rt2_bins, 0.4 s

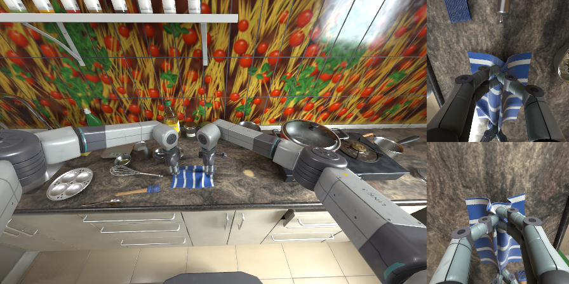R 579 7 57, 0 0 -100, -100 3 0, 0, tips 0 -7 146, 12 5 147, -12 4 147. L 580 177 59, 0 0 -100, 100 -2 0, 0, tips 0 7 146, 12 -4 147, -12 -3 147. Camera 128 -1 657, 75 -2 -67, -3 -100 0

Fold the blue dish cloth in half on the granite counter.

0 153 128 164 128 128 128 255 128 128 128 128 128 128 128 128 128 153 128 165 128 128 128 255 128 128 128 128 128 128 128 128 128
